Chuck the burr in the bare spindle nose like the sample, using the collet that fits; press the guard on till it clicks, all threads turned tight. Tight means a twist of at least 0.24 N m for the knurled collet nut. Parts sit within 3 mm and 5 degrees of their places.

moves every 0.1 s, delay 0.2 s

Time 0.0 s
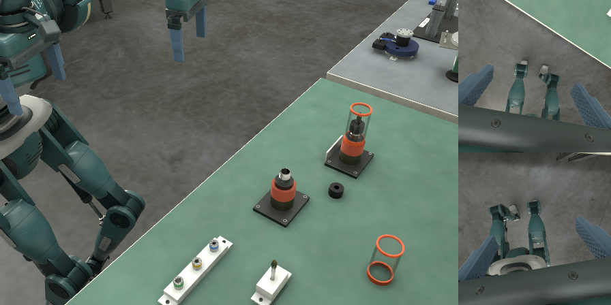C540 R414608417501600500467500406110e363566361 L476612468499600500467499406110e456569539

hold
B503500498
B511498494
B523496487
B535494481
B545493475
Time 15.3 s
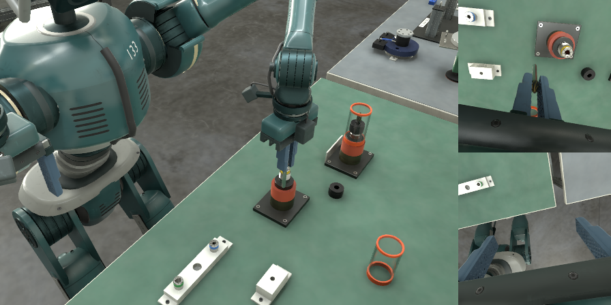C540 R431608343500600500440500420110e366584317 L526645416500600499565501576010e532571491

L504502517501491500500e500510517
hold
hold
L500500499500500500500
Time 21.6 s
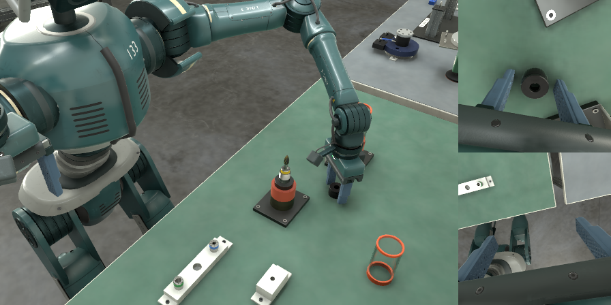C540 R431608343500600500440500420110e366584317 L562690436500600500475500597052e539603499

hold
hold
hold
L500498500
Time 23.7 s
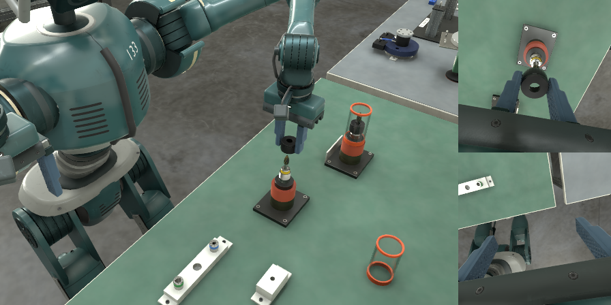C540 R431608343500600500440500420110e366584317 L528648426500600500418500557035e535585501

hold
L501504500
L501509500
L500513500
L500515500499500501500e501503500
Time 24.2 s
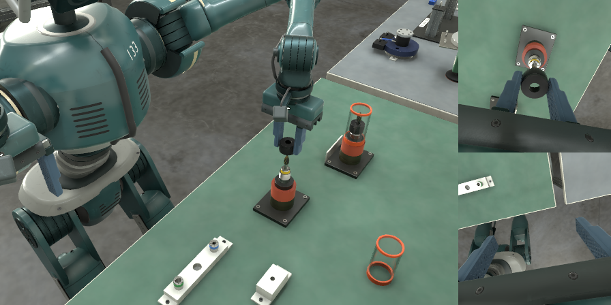C540 R431608343500600500440500420110e366584317 L528649426500600500418500558035e535586501

L500518500
L500520501500500500500
L500521501
L500519500
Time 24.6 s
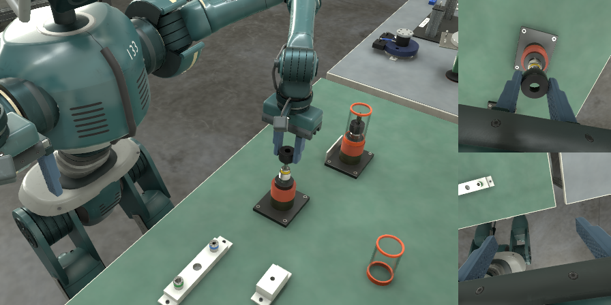C540 R431608343500600500440500420110e366584317 L528656426499600499418499558035e536588500

L500515500
L500509500
L500504500
hold
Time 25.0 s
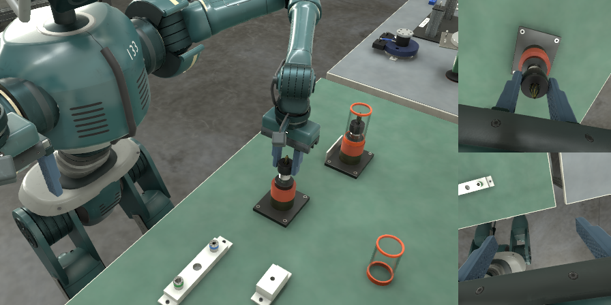C540 R431608343500600500440500420110e366584317 L528663426499600500418499558035e537590499

hold
L500502500500523500500
L500502500500546500500e500500499
L500502500500556500500
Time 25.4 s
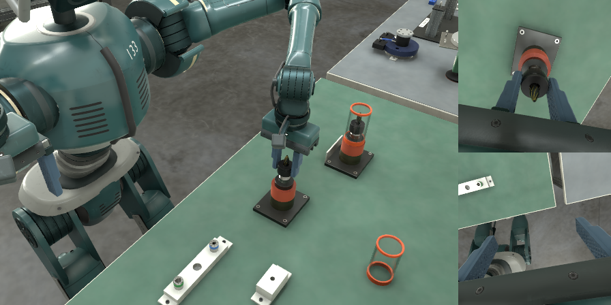C540 R431608343500600500440500420110e366584317 L528664426499600500426499567035e537591499

L500502500500557500500
L500502500500558500500
L500501500500557500500e500500499
L500501500500557500500
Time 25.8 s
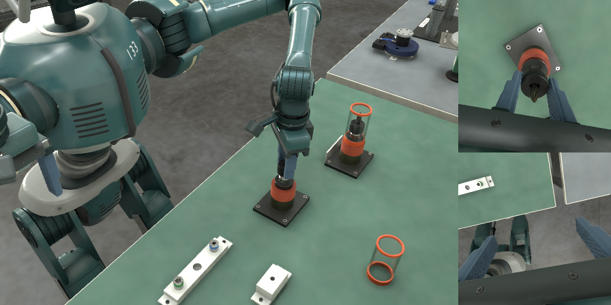C540 R431608343500600500440500420110e366584317 L528664426499600500499500600035e537592499

L500501500500558500500
L500501500500558500500
L500501500500557500500e500500499
L500501500500557500500
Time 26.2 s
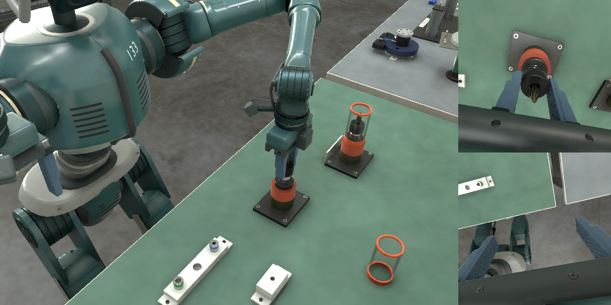C540 R431608343500600500440500420110e366584317 L528664426500600500573500568035e537592499

L500500500500557500500
L500500500500557500500
L500500500500557500500e500500500
L500500500500557500500
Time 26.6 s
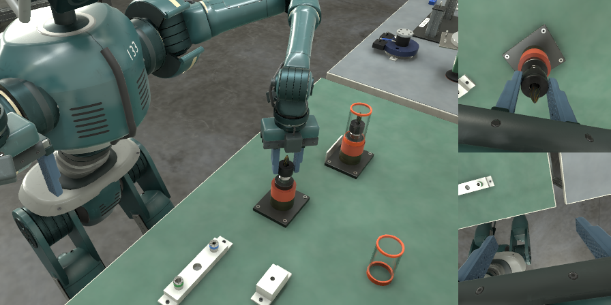C540 R431608343500600500440500420110e366584317 L528664426500600500600500491035e537593499

L500500500500556500500
L500500500500556500500
L500500500500557500500e500501500
L500500500500557500500
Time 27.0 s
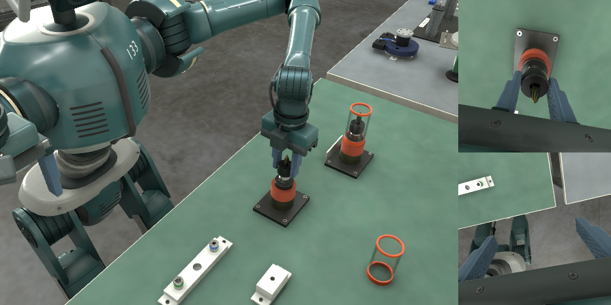C540 R431608343500600500440500420110e366584317 L528664426500600499561499420035e538594500

L500500500500557500500
L500500500500556500500e500501500
L500500500500557500500
L500500500500557500500
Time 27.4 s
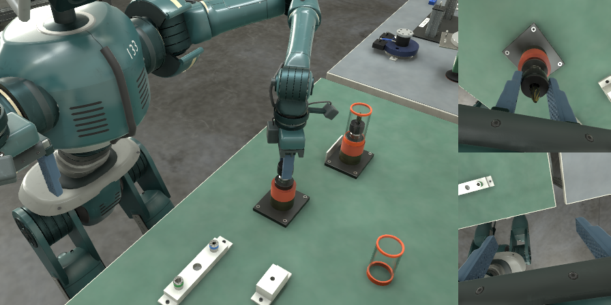C540 R431608343500600500440500420110e366584317 L528664426500600499482499402035e538594500

L500500500500557500500e500501499
L500500500500557500500
L500500500500553500500
L500500500500534500500
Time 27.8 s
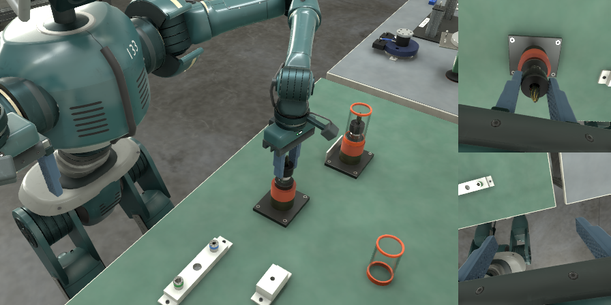C540 R431608343500600500440500420110e366584317 L528664426499600499415499447035e538595500

Le500498500
L500500500500502500500
hold
L500500500500500500510
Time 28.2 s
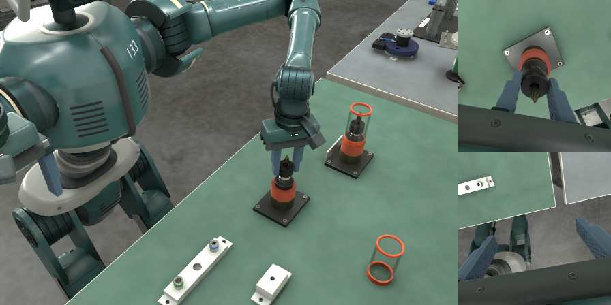C540 R431608343500600500440500420110e366583317 L528664426499600499403499475035e538595500

L500500500500500500509
hold
hold
L500500500500496500500
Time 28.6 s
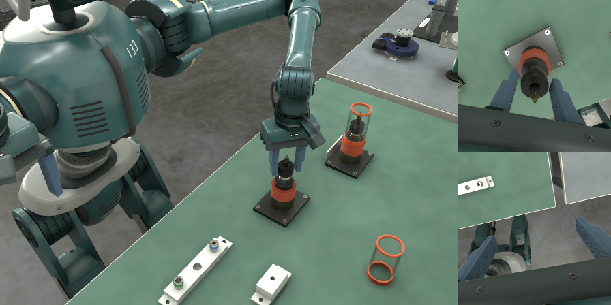C540 R431608343500600500440500420110e366584317 L528664426499600499403499475044e538595500

L500500500500477500500
L500500500500456500500
L500500500500446500500e499496498
L501500500500444500500
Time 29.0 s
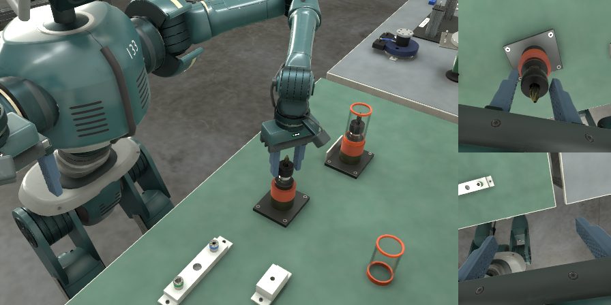C540 R431608343500600500440500420110e366584317 L528664426499600499416499445044e538595500

L500500500500443500500
L500500500500443500500
L500500500500443500500e500497498
L500499500500443500500
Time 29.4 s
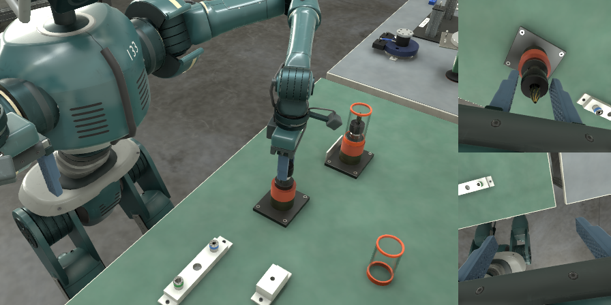C540 R431608343500600500440500420110e366584317 L528664426500600499484499401044e538594500

L500499500500443500500
L500501500500443500500e500498499
L500501500500443500500
L500500500500444500500
